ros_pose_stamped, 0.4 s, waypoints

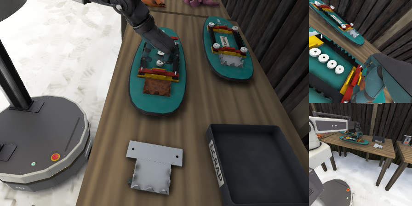R 703 -103 940, 0 1 -100, 100 0 0, 31, tips 15 13 109, 15 82 110, 7 36 86, -8 31 79, -18 32 70. Base. Camera 684 -661 1338, 3 68 -73, 99 7 10
pose: {position: {x: 0.7028, y: -0.1031, z: 0.9402}, orientation: {x: -0.709, y: -0.705, z: -0.005, w: 0.003}}
gripper: {position: 0.0314}
thumb: {thumb_x: 0.0151, thumb_y: 0.0127, thumb_z: 0.1086}
index: {index_x: 0.0151, index_y: 0.0820, index_z: 0.1096}
middle: {middle_x: 0.0066, middle_y: 0.0362, middle_z: 0.0861}
ring: {ring_x: -0.0084, ring_y: 0.0311, ring_z: 0.0786}
little: {little_x: -0.0178, little_y: 0.0319, little_z: 0.0700}
base: {forward: 0.0000, left: 0.0000, turn_left: 0.000}

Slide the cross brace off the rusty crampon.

pose: {position: {x: 0.7040, y: -0.1075, z: 0.9013}, orientation: {x: -0.709, y: -0.705, z: 0.000, w: -0.001}}
gripper: {position: 0.0316}
thumb: {thumb_x: 0.0155, thumb_y: 0.0119, thumb_z: 0.1085}
index: {index_x: 0.0149, index_y: 0.0826, index_z: 0.1093}
middle: {middle_x: 0.0066, middle_y: 0.0363, middle_z: 0.0863}
ring: {ring_x: -0.0084, ring_y: 0.0311, ring_z: 0.0782}
little: {little_x: -0.0177, little_y: 0.0321, little_z: 0.0705}
base: {forward: 0.0000, left: 0.0000, turn_left: -0.001}
